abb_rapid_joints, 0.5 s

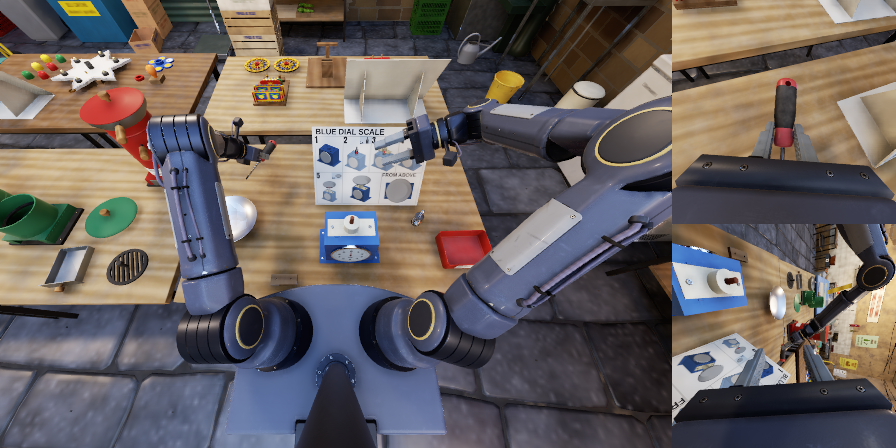R joints 14 26 5 94 43 73 -28, 479 -124 356, 1 89 -45, -2 45 89, 54. L joints 2 60 -32 68 67 40 90, 697 291 131, 55 -34 -76, -43 -90 8, 27. Torso joints 574. Base. Head 0 62. Camera 39 0 789, 47 0 -88, 0 -100 0
T_ROB_R: MoveAbsJ [13.7,26.4,4.5,93.6,42.8,73.3,-28.2], vmax, fine, tool0;
T_ROB_R: g_MoveTo 54.1;
T_ROB_L: MoveAbsJ [1.9,59.8,-31.9,68.2,67.5,39.8,89.7], vmax, fine, tool0;
T_ROB_L: g_MoveTo 26.8;
Set_torso [574.5];
Set_base [0.0,0.0,0.0];
Set_head [0.0,61.9];

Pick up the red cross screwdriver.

T_ROB_R: MoveAbsJ [13.6,26.3,4.5,93.5,42.8,73.4,-28.0], vmax, fine, tool0;
T_ROB_L: MoveAbsJ [-3.0,47.4,-29.8,78.8,60.2,55.1,80.6], vmax, fine, tool0;
T_ROB_L: g_MoveTo 0.3;
Set_torso [573.0];
Set_base [0.1,0.1,0.0];
Set_head [0.1,61.8];
